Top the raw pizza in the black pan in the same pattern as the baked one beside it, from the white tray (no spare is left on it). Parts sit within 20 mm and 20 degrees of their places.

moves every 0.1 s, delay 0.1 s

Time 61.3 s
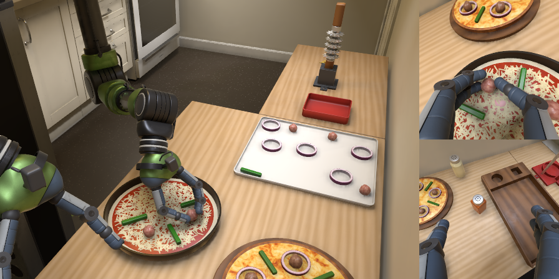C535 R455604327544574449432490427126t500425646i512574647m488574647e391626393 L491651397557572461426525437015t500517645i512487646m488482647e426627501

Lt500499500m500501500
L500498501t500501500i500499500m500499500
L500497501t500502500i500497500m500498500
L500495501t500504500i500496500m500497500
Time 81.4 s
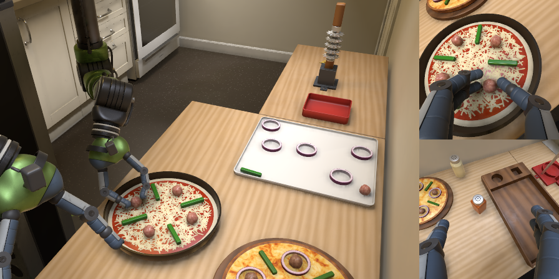C535 R455604327544574449432490427126t500425646i512574647m488574647e391626392 L459649410549572451416525452026t500523646i512481646m488479647e413629522

L521480512499497501500t500517500i500481501m500483500
L535483519498496501500i500484500
L545486524498495501500
L552491528498494501500
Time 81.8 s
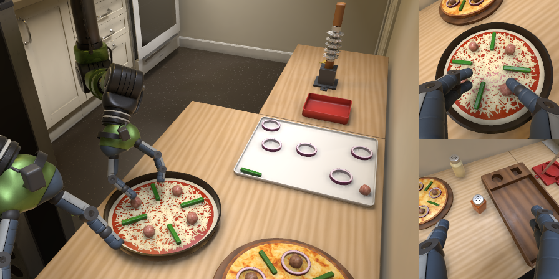C535 R455604327544574449432490427126t500425646i512574647m488574647e391626392 L469643415550572452418523448058t500538646i512463647m488463647e413629520

L555494530498494501500i500498500
L555496530498494501500
L556497530498494501500
L556499530498494501500m500499500
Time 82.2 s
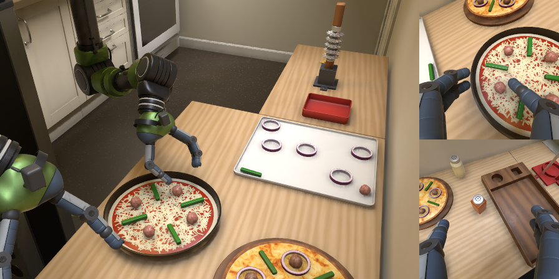C535 R455604327544574449432490427126t500425646i512574647m488574647e391626392 L492642427553571454422519441060t500539646i512462647m488462647e415629517

L556500530498494501500
L556501530498494500500
L555501530498494500500
L555501530498495500500
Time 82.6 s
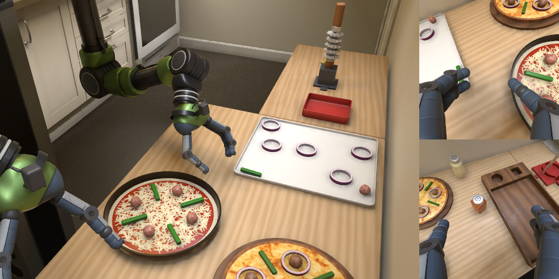C535 R455604327544574449432490427126t500425646i512574647m488574647e391626392 L510642436555571455425517436060t500539646i512462647m488462647e422628514

L555502530498495501500
L556503530498495501500
L556504530499495500500
L555504530499495500500
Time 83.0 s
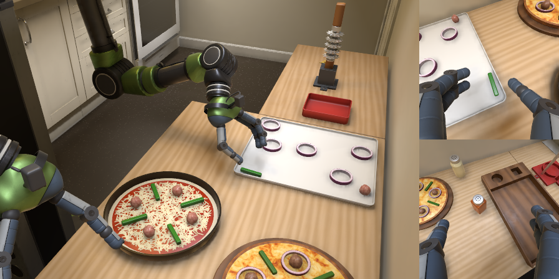C535 R455604327544574449432490427126t500425646i512574647m488574647e391626392 L530643446556570456429515431060t500539646i512462647m488462647e434627511

L555504530499495500500
L555505530498496500500
L555506530498496500500
L552506528499497500500
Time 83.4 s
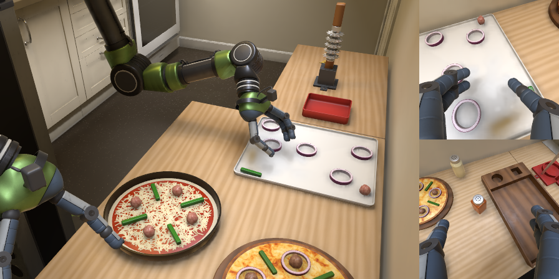C535 R455604327544574449432490427126t500425646i512574647m488574647e391626392 L552646458558570458432513427060t500539646i512462647m488462647e447623511

L548505526499497500500
L538504521
L528504516500498500500
L515502509
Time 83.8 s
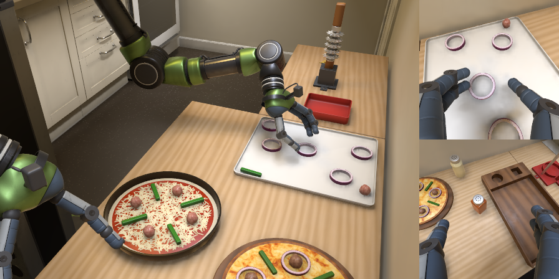C535 R455604327544574449432490427126t500425646i512574647m488574647e391626393 L565647464559569459434512426060t500539646i512462647m488462647e459618512

hold
L501499502
hold
hold
L499507500
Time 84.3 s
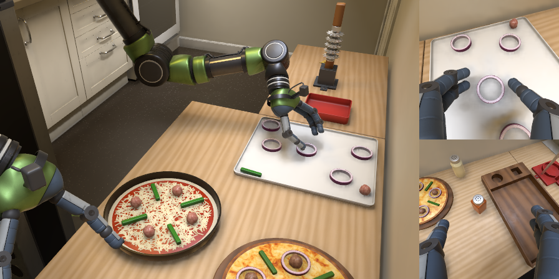C535 R455604327544574449432490427126t500425646i512574647m488574647e391626393 L567648466559570459434512425060t500539646i512462647m488462647e460617512

L499514500
L498518500
L499515500
L499511500
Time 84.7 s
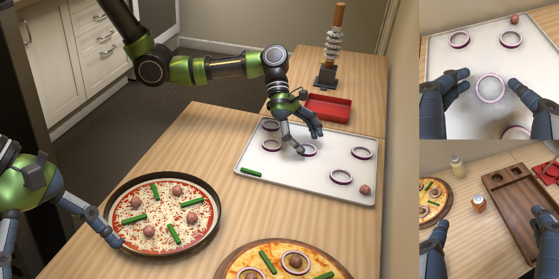C535 R455604327544574449432490427126t500425646i512574647m488574647e391626393 L567652465559570459434512425060t500539646i512462647m488462647e460617512

L499507500
L499504501
hold
hold
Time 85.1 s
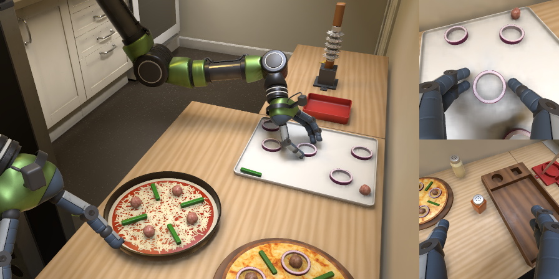C535 R455604327544574449432490427126t500425646i512574647m488574647e391626393 L567655465559569459434512425060t500539645i512462647m488462647e460617512

Lt500496500i500504500m500504500
Lt500488500i500512500m500512500
Li500512500m500512500
Lt500488500i500512500m500512500
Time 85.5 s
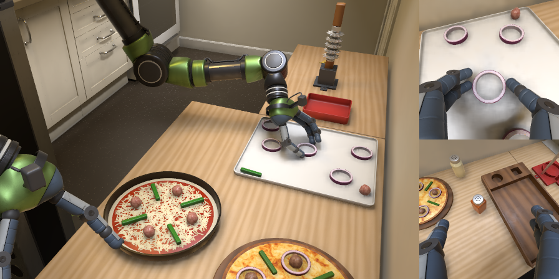C535 R455604327544574449432490427126t500425646i512574647m488574647e391626393 L567655465559569459434512425045t500532646i512472647m488468647e460617512

Lt500499499i500499499m500502499
Lt500498499i500498500m500504499
L500501501
L499494501t500495499i500502500m500507499
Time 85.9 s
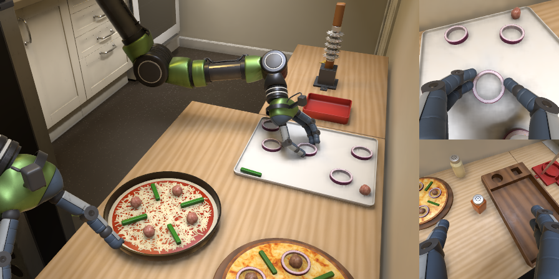C535 R455604327544574449432490427126t500425646i512574647m488574647e391626393 L567655465559569459435512425045t500532645i512472647m488468647e460617512

L497486500
L490479493
L481476485
L468479476500501500500
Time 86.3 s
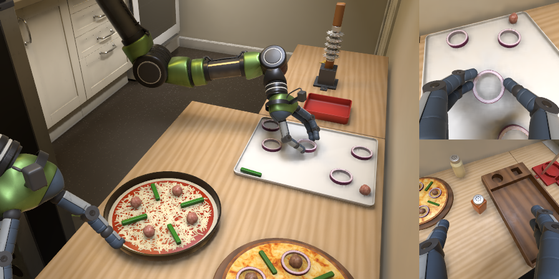C535 R455604327544574449432490427126t500425646i512574647m488574647e391626392 L563648462559570459435512425043t500531645i512474646m488468647e457618512

L459483469
L452487463
L449490461499501500500
L448492461499502500500
